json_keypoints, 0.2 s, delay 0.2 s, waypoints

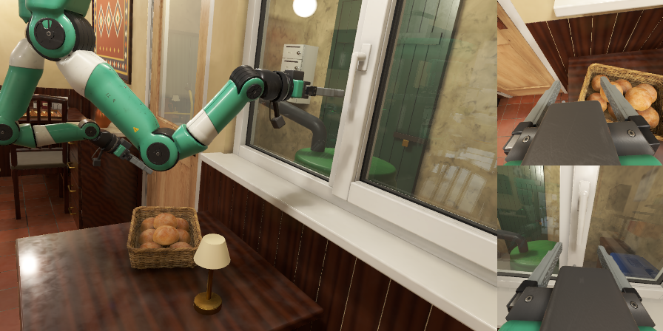R 568 -409 622, 100 0 -2, 0 -100 3, 70. L 309 200 253, 80 0 -60, 0 -100 0, 80. Base. Camera -100 -1058 665, 55 79 -27, 83 -54 11
{"right": {"points": [447.8, -408.8, 624.0, 567.7, -363.6, 620.7, 567.8, -453.9, 623.4]}, "left": {"points": [213.6, 199.9, 324.7, 309.6, 150.2, 252.6, 309.3, 250.2, 252.6]}, "base": [0.0, 0.0, 0.000]}

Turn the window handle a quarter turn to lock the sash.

{"right": {"points": [443.3, -408.1, 622.7, 563.2, -362.8, 620.1, 563.3, -453.1, 622.5]}, "left": {"points": [214.0, 200.3, 325.1, 309.3, 150.1, 252.5, 309.7, 250.1, 252.7]}, "base": [0.0, 0.0, 0.001]}
